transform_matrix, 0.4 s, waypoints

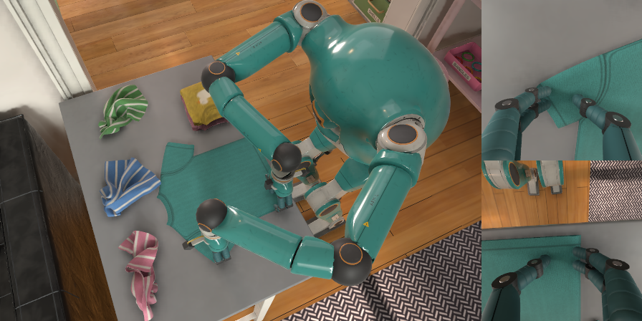R 365 136 718, 1 -1 -100, 0 100 -1, 33, tips 0 -26 146, 12 24 146, -12 24 147. L 582 204 718, 0 0 -100, 0 -100 0, 32, tips 0 25 146, 12 -24 147, -12 -24 147. Base. Camera 663 507 1740, -21 -45 -87, -91 41 2
right matrix: -1.000 0.001 0.010 0.365 0.001 1.000 -0.006 0.136 -0.010 -0.006 -1.000 0.718; gripper: 0.033; thumb: 0.000 -0.026 0.146; index: 0.012 0.024 0.146; middle: -0.012 0.024 0.147
left matrix: 1.000 0.002 0.000 0.582 0.002 -1.000 0.002 0.204 0.000 -0.002 -1.000 0.718; gripper: 0.032; thumb: 0.000 0.025 0.146; index: 0.012 -0.024 0.147; middle: -0.012 -0.024 0.147
base: 0.000 0.000 0.000

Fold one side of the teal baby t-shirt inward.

right matrix: -1.000 0.001 0.009 0.365 0.001 1.000 -0.009 0.130 -0.009 -0.009 -1.000 0.715; gripper: 0.018; thumb: 0.000 -0.017 0.145; index: 0.012 0.017 0.146; middle: -0.012 0.016 0.146
left matrix: 1.000 0.002 -0.002 0.582 0.002 -1.000 0.000 0.198 -0.002 0.000 -1.000 0.715; gripper: 0.015; thumb: 0.000 0.015 0.146; index: 0.012 -0.015 0.147; middle: -0.012 -0.016 0.147
